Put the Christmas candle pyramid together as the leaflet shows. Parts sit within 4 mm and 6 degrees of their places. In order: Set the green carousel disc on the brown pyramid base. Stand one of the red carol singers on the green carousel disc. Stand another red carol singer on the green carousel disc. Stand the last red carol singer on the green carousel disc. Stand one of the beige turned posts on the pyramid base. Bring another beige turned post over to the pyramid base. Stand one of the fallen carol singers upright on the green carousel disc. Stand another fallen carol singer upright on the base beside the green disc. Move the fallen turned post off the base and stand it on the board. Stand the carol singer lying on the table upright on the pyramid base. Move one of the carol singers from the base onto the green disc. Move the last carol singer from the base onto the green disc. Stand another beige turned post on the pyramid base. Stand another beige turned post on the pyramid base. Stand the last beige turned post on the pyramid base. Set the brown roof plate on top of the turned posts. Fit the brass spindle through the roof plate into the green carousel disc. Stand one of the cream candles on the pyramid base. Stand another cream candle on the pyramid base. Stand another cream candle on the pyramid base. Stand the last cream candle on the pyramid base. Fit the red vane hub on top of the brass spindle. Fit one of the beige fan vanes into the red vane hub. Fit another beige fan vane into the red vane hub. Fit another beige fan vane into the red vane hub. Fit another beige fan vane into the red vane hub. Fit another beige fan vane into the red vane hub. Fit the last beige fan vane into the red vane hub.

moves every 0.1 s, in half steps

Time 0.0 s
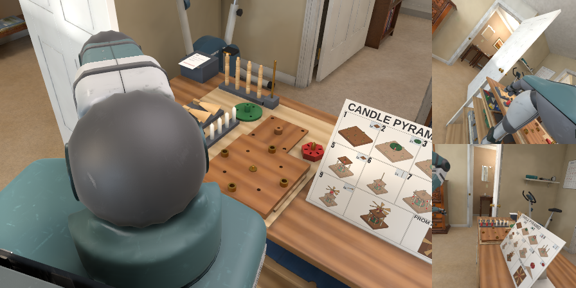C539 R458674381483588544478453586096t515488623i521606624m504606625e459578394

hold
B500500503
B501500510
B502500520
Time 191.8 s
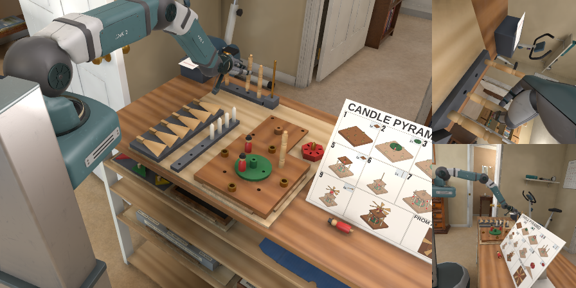C539 R529683579585546528468502595005t516532624i516558625m507545563e464590486

hold
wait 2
R500506500503500497500
R499512499504498496500
R499512499504498496500
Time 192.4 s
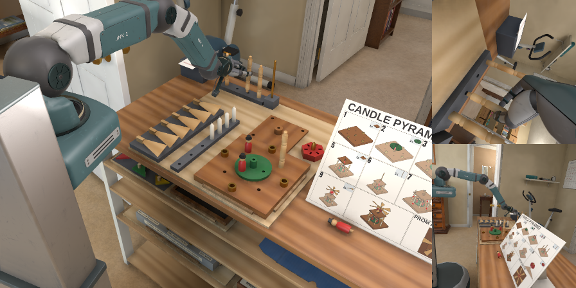C539 R529684579585543529468501595005t516532624i516558625m507545563e464592486

R499506499
R499502499501500499500
hold
R500500500
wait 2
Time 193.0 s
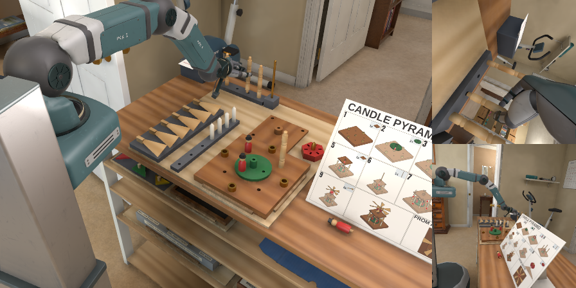C539 R529685578586542529468500595005t516532624i516558625m507545563e464593486

R501502499
hold
R500506500
R500506500
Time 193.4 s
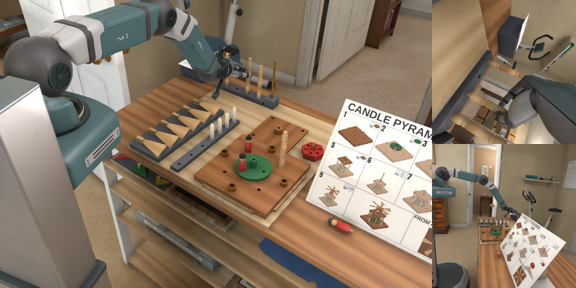C539 R529686578586542529468500595005t515532624i516558625m507545563e464594486

R500506500
hold
R500504500
Rt502509498i501492498
Rt503511497i502491497
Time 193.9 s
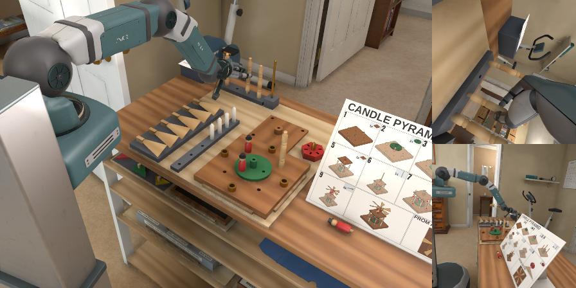C539 R529686578586542529468500595004t515533624i516559625m507545563e464595486

Rt503513496i502489496
Rt503514496i502487495
Rt503515495i502485495
Rt503516495
hold
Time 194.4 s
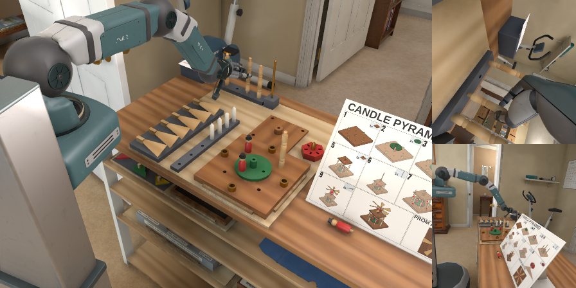C539 R529686578586542529468500595003t515534624i516558625m507545563e464595486

R500502500i503485494
R500498500
R500494500
R501496501
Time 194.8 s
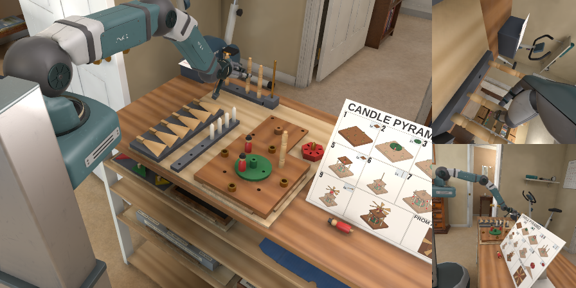C539 R529686578586542529468500595003t516534624i517558625m507545563e464594486

R503496503t502510497i501490497
Rt502506498i500494498
R501498501
Rt501506498
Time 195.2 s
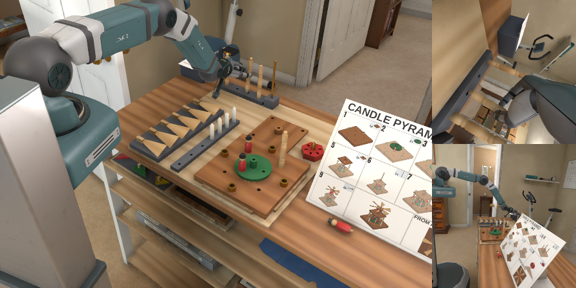C539 R530685579586542529468500595004t517533624i516559625m507545563e464594486

hold
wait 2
R500498500
R500498500497498497500
R500500500496496493500
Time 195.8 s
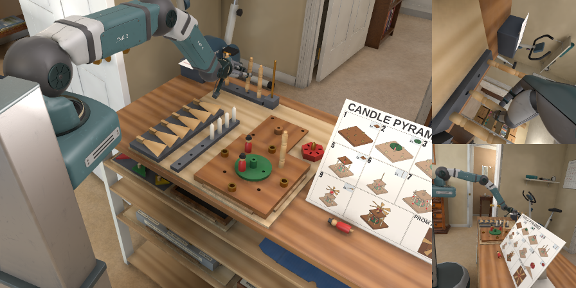C539 R530685579586542529467501595004t517533624i516559625m507545563e464594486

R500500500496496493500
R500500500497498494500
hold
Rt499507498
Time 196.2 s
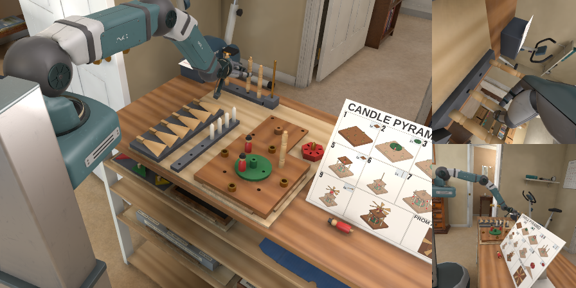C539 R530685579587539530466504594004t517533624i516559625m507545563e464594486

hold
hold
hold
R501500499
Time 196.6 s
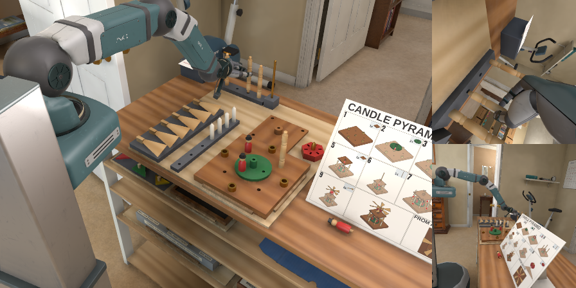C539 R530685579587539530466504594004t516533624i516559625m507545563e464594486

R504500498
R504502498
R501504499
hold
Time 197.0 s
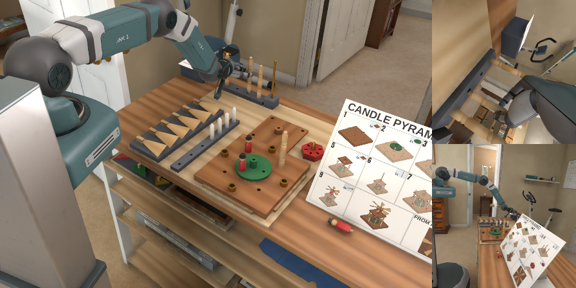C539 R530685579587539530466504594004t516533624i516559625m507545563e465595486

R500504500
hold
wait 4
Rt500506498i501494498
R500498500t500505499m500500501
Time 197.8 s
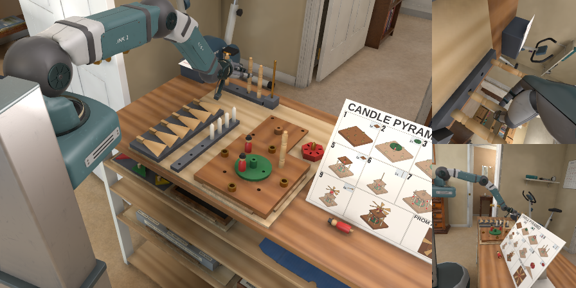C539 R530686579587539530466504594004t516533624i516559625m507545563e464595486

R500496500i501495499m500499502
R499496499t500504499
Rm500499502
R499498499
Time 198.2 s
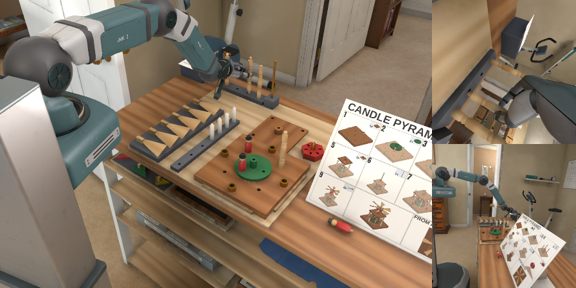C539 R530685578587539530466504594004t516533624i516559626m507544565e464595486

R499498499
Ri500496499m500500501
hold
hold
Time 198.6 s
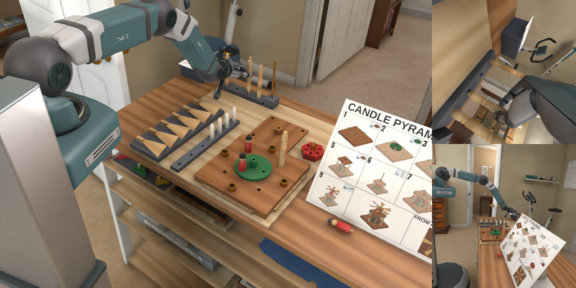C539 R530685578587539530466504594004t516533624i516559626m507544566e464594486

hold
Rm500500501
R499500501
hold
R497500503
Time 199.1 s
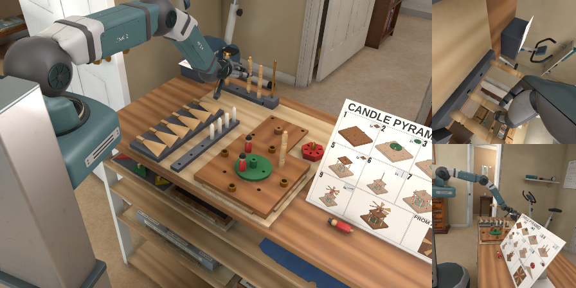C539 R530685579587539530466504594004t516533624i516559626m507544567e464594486

R497498503
R496498502
R496500502500500500500
R497500503
